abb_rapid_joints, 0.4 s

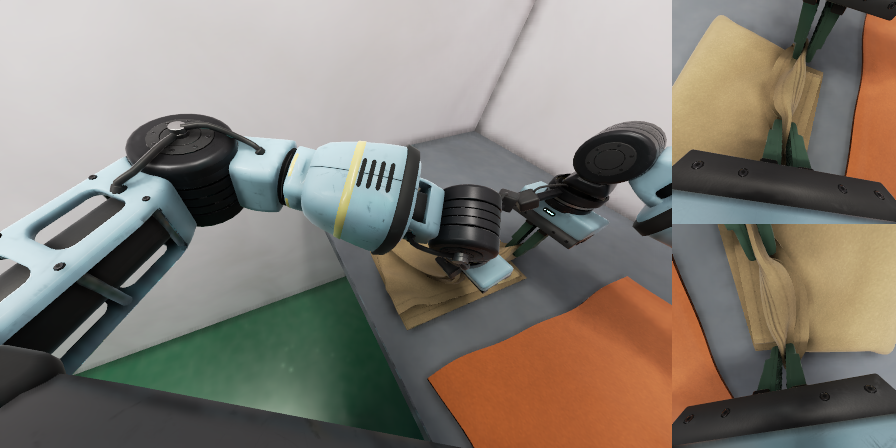R joints 113 55 -76 98 89 -96 102, 530 -312 865, -3 5 -100, 86 51 0, 7. L joints 126 -5 -98 91 -110 57 46, 470 -205 865, 30 -45 -84, -84 -54 -1, 7. Torso joints 333. Base. Head 8 48. Camera 216 11 1231, 66 9 -74, 14 -99 0
T_ROB_R: MoveAbsJ [112.8,54.6,-76.0,97.8,89.1,-96.4,101.8], vmax, fine, tool0;
T_ROB_R: g_MoveTo 7.3;
T_ROB_L: MoveAbsJ [125.9,-4.7,-98.0,91.1,-110.3,57.2,46.4], vmax, fine, tool0;
T_ROB_L: g_MoveTo 7.2;
Set_torso [332.7];
Set_base [0.0,0.0,0.0];
Set_head [8.1,48.0];

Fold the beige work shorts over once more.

T_ROB_R: MoveAbsJ [112.5,55.0,-76.1,98.2,89.0,-96.2,101.8], vmax, fine, tool0;
T_ROB_R: g_MoveTo 5.8;
T_ROB_L: MoveAbsJ [125.7,-5.0,-98.1,91.2,-110.5,57.1,46.5], vmax, fine, tool0;
T_ROB_L: g_MoveTo 4.8;
